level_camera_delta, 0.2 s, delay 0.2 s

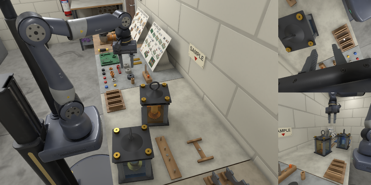R -85 459 792, 1 100 0, -100 1 -3, 40. Base. Camera 1652, -3 63 78, 100 5 0

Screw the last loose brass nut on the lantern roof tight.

R488492497500500501500 B500500500
